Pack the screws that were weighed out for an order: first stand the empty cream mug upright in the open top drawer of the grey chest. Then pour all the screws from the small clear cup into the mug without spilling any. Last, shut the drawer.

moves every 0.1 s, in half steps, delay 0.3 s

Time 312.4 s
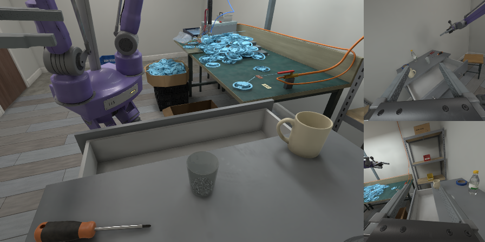C534 R444514345596509526522529407080e388477427 L541502474474518405407521529080e455479524

hold
R516504504
R543512508499500502495 L500500500
R572522513496502507500
R593530515496506513496
R604536516494508517500
R606538517492508521497
R606538517493508523500
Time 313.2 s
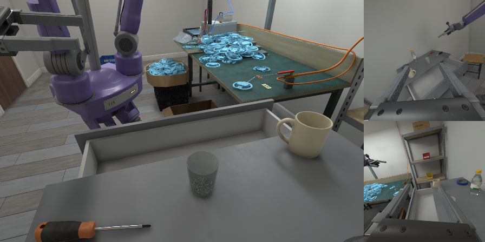C534 R457518347596514524519528406071e390476430 L541502474474518405407521529080e455479524

R606536517493508523496
R606536517491508522500
R604538516491510522497
R604536516491510522500
R604536516491510522497
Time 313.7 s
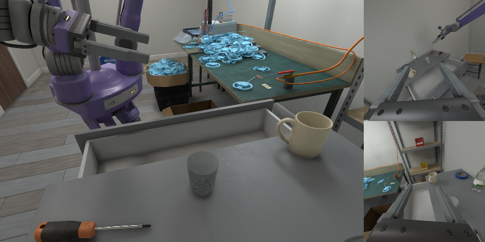C534 R486528352592534516508524403064e393476434 L541502474474518405407521529080e455479524

R604536516491508522500
R604536516493508523496
R604536516493510523500
R604536516491510522497
R604536516491508522500
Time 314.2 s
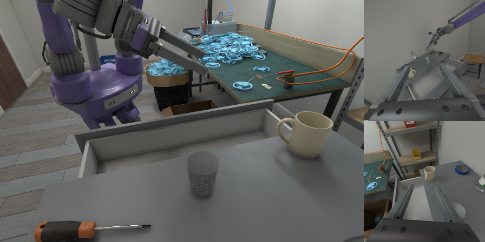C534 R513538356584554506496517402054e399478431 L541502474474518405407521529080e455479524

R604534516491508522496
R602536515492508521500
R602536515492508521497
R598542513492508521500
R594552509493508519500
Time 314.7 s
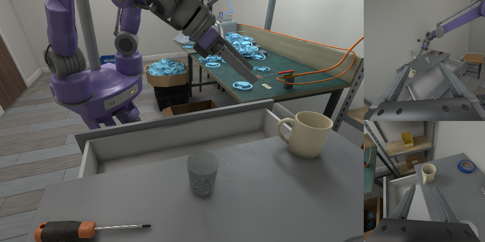C534 R541548361571570496486508401047e415485425 L541502474474518405407521529080e455479524

R581556503496506513500
R562552497496504507500
R535536497
R513514500500500500497
R501502498500500500497
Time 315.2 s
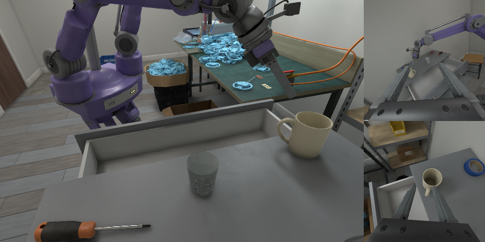C534 R564561362560579488480500402044e435503420 L542502474474518405407521529080e455479524

hold
hold
R500500500
hold
hold
hold
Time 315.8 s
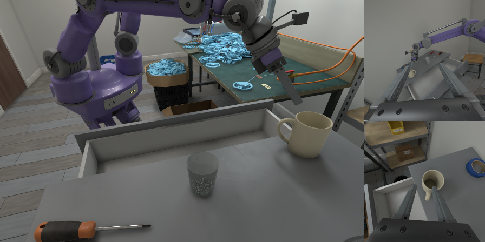C534 R566563362560579488480500402041e437505419 L541502474474518405407521529080e455479524

hold
R514514498
R529532496
R540548495
R544554493
R539548493
R530538495
R519526498
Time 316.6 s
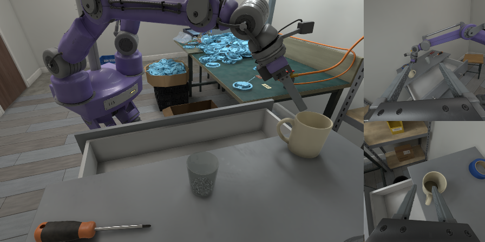C534 R572570361560579488480500402041e444515417 L541502474474518405407521529080e455479524

R512516499
hold
R503502499
R500500500
R500500500500500500460
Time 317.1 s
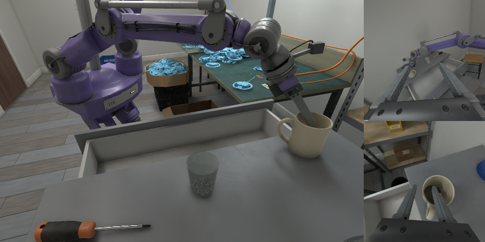C534 R578578360560579488480500402041e448525415 L541502474474518405407521529080e455479524

hold
hold
hold
hold
hold
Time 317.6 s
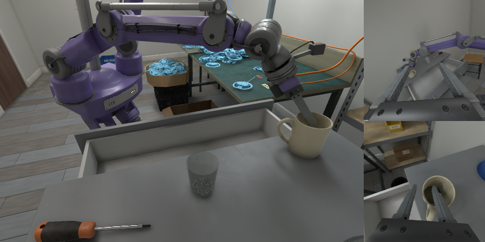C534 R578578360560579488480500402027e448525415 L541502474474518405407521529080e455479524

hold
hold
hold
hold
R497486501
R489470504
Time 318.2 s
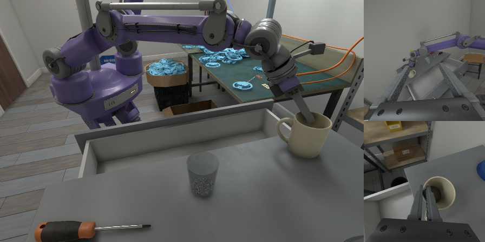C534 R578578360559579488480500402008e448525415 L541502474474518405407521529080e455479524

R462464513
R432468524
R408478532497498501500
R399490537499498502500
R396498538
R394500537499498502500
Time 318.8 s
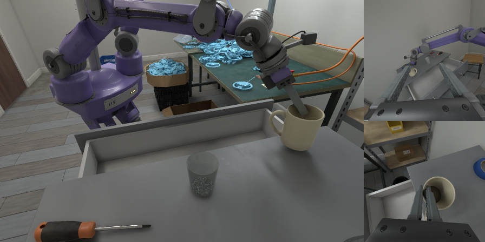C534 R568571364560579488480500402008e437504420 L542502474474518405407521529080e455479524

R395500535499496502500
R397500536
R399510537500498500500
R400522535500498500500
R411542531
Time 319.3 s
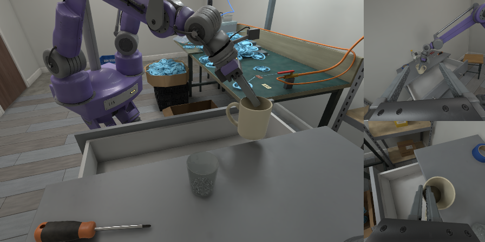C534 R541571374560579489482500402008e416485429 L541502474474518405407521529080e455479524

R422564526499498502500
R443584521499496502500
R462596513
R479604505
R492606503
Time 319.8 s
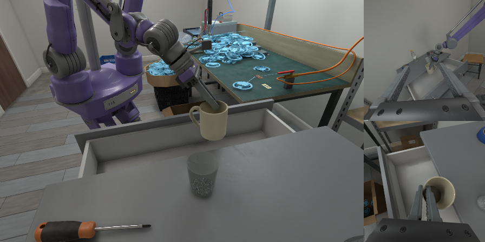C534 R517582382560579490484500401008e407480433 L541502475474518405407521529080e455479524

R497594501
R499576502
R497556501
R498540499
R498524499
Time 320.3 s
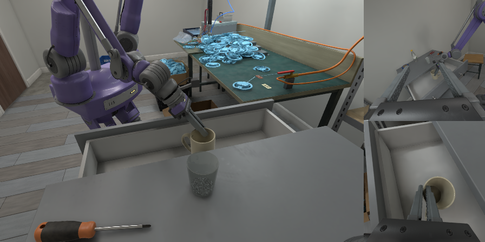C534 R513609383560579491484500401008e421489424 L541502474474518405407521529080e455479524

R500514500500498500500
R500506500
R500502500
hold
hold
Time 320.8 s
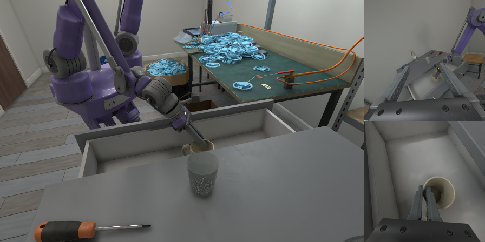C534 R513617383560579491485500401008e425493421 L541502474474518405407521529080e455479524

R500498500500500500500
hold
hold
hold
R500500500500500500528
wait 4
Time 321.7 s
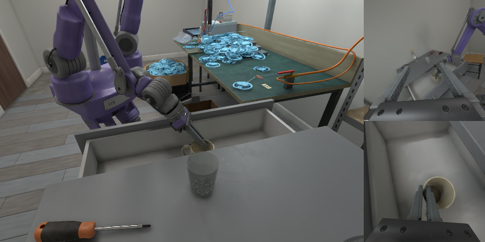C534 R513617384560580491485500401008e425493422 L541502474474518405407521529080e455479524

hold
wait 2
R496486500
R488466501
R477438502501500498500
R470416496500502496503
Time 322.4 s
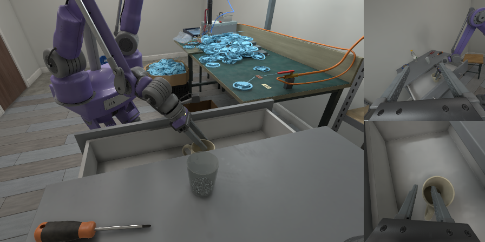C534 R513617384560580491485500401036e425493422 L541502474474518405407521529080e455479524

R465412471497502487500
R462424441496502480514
R463442417496502476500
R465454404496502476512
R465458400495502475500
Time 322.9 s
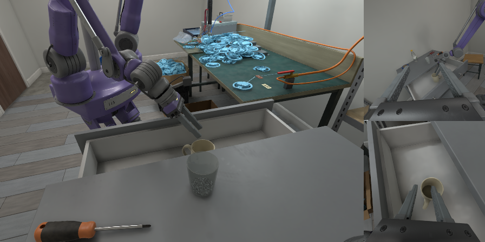C534 R505597378566574490484500401050e410482428 L541502475474518405407521529080e455479524

R463458399495502475511
R463458399496502476500
R463460399496502476507
R465460400495502475500
R470464403496502478500
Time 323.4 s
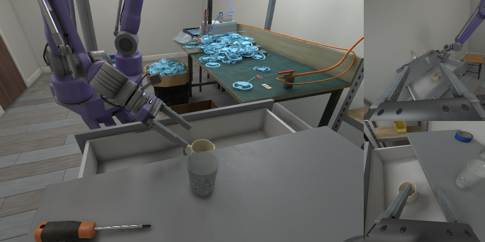C534 R495585352581558486483500401073e405483421 L541502475474518405407521529080e455479524

R495480421496500485500
R517498444498500490500
R519504471
hold
hold
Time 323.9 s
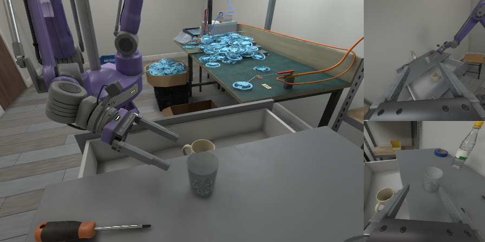C534 R490578330589544484482500402080e405489409 L541502474474518405407521529080e455479524

hold
hold
hold
R516512490
R535524479500500500496
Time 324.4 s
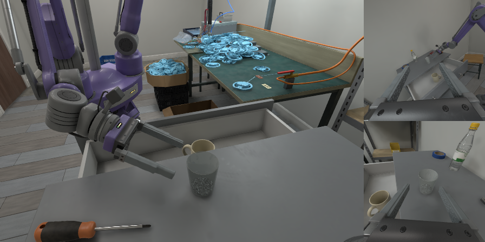C534 R492578328589542484482500402080e406489409 L541502474474518405407521529080e455479524

R555532476
R564536478
R561530486500500500496
R547522490
R531514496
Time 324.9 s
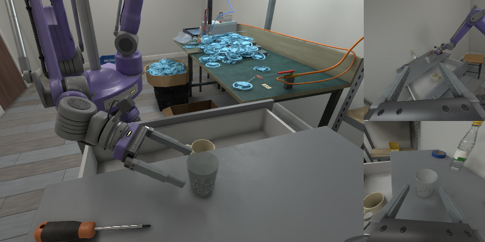C534 R502585324589542484482500402076e411496403 L541502474474518405407521529080e455479524

R520510496
hold
hold
R500500500500500500496
hold
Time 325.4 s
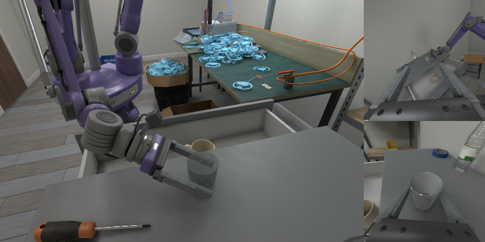C534 R510588322589542484482500402072e415501400 L541502474474518405407521529080e455479524

hold
R500500500500500500496
hold
R500500500500500500496
hold
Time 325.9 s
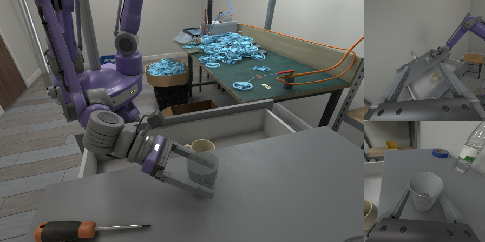C534 R511588322589542484482500402064e415501400 L541502474474518405407521529080e455479524

R500500500500500500496
hold
R500500500500500500496
hold
R500500500500500500506
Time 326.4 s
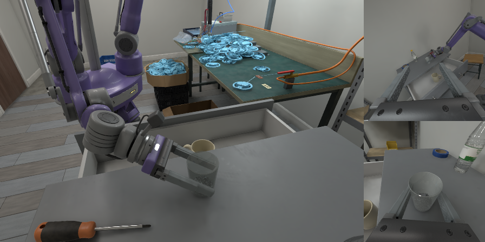C534 R510588322589542484482500402060e415501400 L541502474474518405407521529080e455479524

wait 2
R499486502
R497470505499500502500
R493454519496500509500
R488446534492498516500
R482460549488496523500
R479480559486494529500
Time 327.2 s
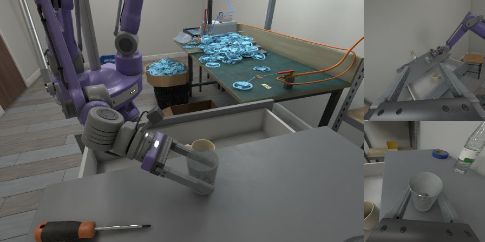C534 R510583324588545483482498402059e414496404 L541502474474518405407521529080e455479524

R479496564487494531500
R478504563487496531500
R476510562486496533500
R476514562486494533500
R479520561486494533500
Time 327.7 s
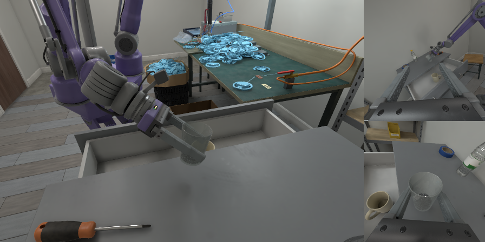C534 R505578337576562481488485402059e407484420 L541502474474518405407521529080e455479524

R480526557484494532500
R482536554486494533500
R483546547487494531500
R488554538487494531500
R489560530486494533500
